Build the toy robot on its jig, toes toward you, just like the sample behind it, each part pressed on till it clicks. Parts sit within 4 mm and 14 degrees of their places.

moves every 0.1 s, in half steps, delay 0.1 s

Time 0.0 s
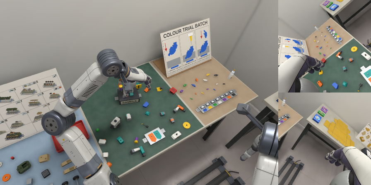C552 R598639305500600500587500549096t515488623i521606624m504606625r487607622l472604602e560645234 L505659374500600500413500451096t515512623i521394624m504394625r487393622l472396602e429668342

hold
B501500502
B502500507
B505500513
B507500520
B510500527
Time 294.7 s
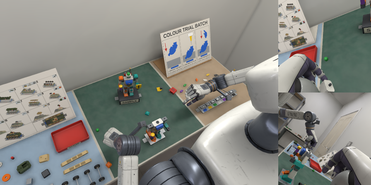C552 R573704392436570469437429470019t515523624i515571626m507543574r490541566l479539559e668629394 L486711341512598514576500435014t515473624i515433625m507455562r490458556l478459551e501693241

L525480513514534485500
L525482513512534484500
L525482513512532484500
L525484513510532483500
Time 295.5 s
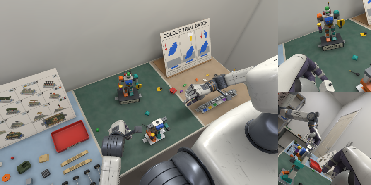C552 R573704392436570469437429470019t515523624i515571626m507543574r490541566l479539559e668629394 L498703348543589516536500407014t515473624i515433625m507455562r490458556l478459551e484685237

L526484515505532480500
L528484516505532480500
L528486516503534479500
L525486517501532479500
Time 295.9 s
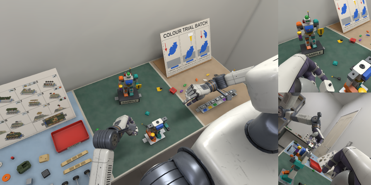C552 R573704392436570469436429470019t515523624i515571626m507543574r490541566l479539559e668629394 L505699350558581507512500401014t515473624i515433625m507455562r490458556l478459551e476683242

L527484518501532479500
L528484519500534481500t500487496r500499500
L527486518498534480500
L527488518498532480500
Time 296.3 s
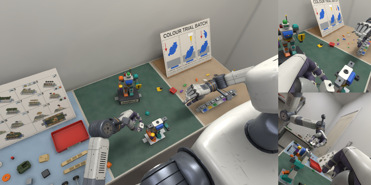C552 R573704392436570469436429470019t515523624i515571626m507543574r490541566l479539559e668629394 L511695354569572491487500401014t515473624i515433625m507455562r490457556l478459551e471683253

L527488518495532481500
L529488517494532483500
L527488518494532483500
L527490518492532482500
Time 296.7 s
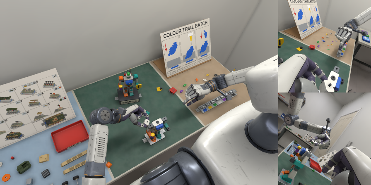C552 R573704392436570469436429470019t515523624i515571626m507543574r490541566l479539559e668629394 L517693357574561472464500407014t514473624i515433625m507455562r490457556l478459551e471685267

L527490518490534482500
L528492516489534484500
L528494516490532485500
L528494516490532485500
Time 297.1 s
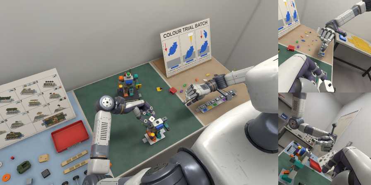C552 R573704392436570469436429470019t515523624i515571626m507543574r490541566l479539559e668629394 L523690359571549449442500419014t514473624i515433625m507455562r490457556l478459551e473685283

L528496516488532486500
L525498517487532487500
L526502515486534489500e516480572
L524508514486532489500e506470569
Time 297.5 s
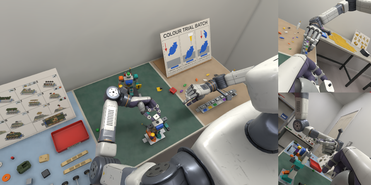C552 R573704392436570469436429470019t515523624i515571626m507543574r490541566l479539559e668629394 L528689362561536429424500435014t514473624i515433625m507455562r490457556l478459551e478684299

L517522510487526490500e504472556
L510534506491518495500e504478540
L505532503e502486524
L502524501498502499500e498492511
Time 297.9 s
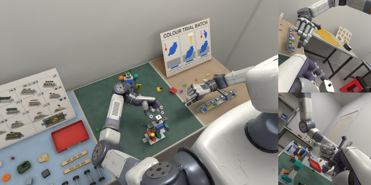C552 R573704392436570469436429470019t515523624i515571626m507543574r490541566l479539559e668629394 L531694364549526417414500449014t514473624i515433625m507455562r490457556l478459551e479678311

L501514498500500500500e498498503
L500506500e497500501
hold
hold
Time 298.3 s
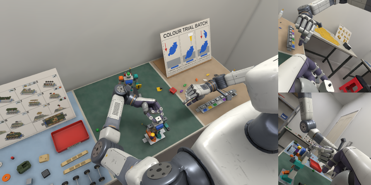C552 R573704392436570469437429470019t515523624i515571626m507543574r490541566l479539559e668629394 L531696364549526417414500449014t514473624i515433625m507455562r490457556l478459551e479677312

Lt502483496i503517495m500500501l500500501
Lt504472490i505528489r500500501
Lt504466486i506533485
Lt504465486i506534485r499500500
hold
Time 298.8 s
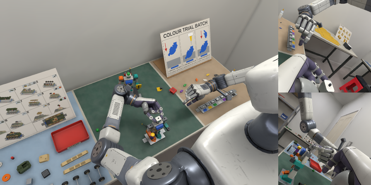C552 R573704392436570469437429470019t515523624i515571626m507543574r490541566l479539559e668629394 L531696364549526417414500449013t514472624i515434625m507455563r490457557l478459551e479677312

Lt505466486m500500499
Lr500500499l500500499
L501502498500496504500
L501504498500494507500
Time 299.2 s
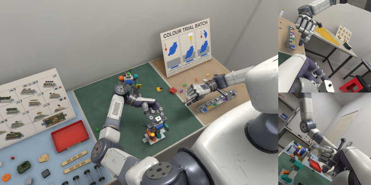C552 R573704392436570469437429470019t515523624i515571626m507543574r490541566l479539559e668629394 L531696364549526417414500449013t514473624i516434625m507455563r489457556l478459551e479677312

L499504497499494506500
L500504500
L500504500500500500500
L502506501
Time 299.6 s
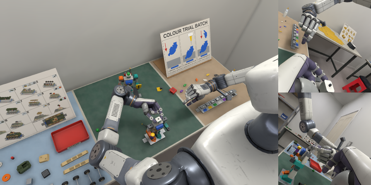C552 R573704392436570469437429470019t515523624i515571626m507543574r490541566l479539559e668629394 L531697363551528418416496446013t514473624i516434625m507455562r490457556l478459551e477677310

L500506500
L500506500
Lt506465485
hold
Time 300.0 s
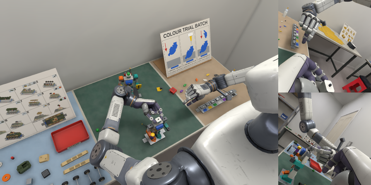C552 R573704392436570469437429470019t515523624i515571626m507543574r490541566l479539559e668629394 L531698363551528418416496446013t514473624i516434625m507455562r490457556l478459551e478678311

hold
L500504500
L500510500500502500500
L500510500
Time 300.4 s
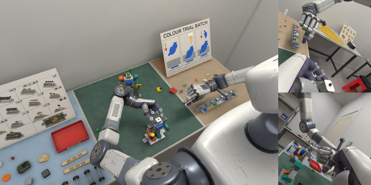C552 R573704392436570469437429470019t515523624i515571626m507543574r490541566l479539559e668629394 L531699364551528418416496446013t516472624i516434625m507455562r490457556l478459551e478678311

L500510500
hold
hold
L498502499
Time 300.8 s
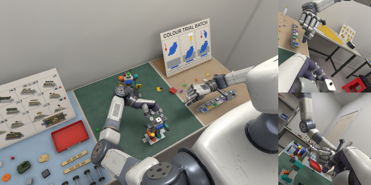C552 R573704392436570469437429470019t515523624i515571626m507543574r490541566l479539559e668629394 L531700364550528418415497447013t518472624i516434625m507455562r490457556l478459551e479678312

L498496499499498502500
L498492499t501466485i505534484
L498492499
hold
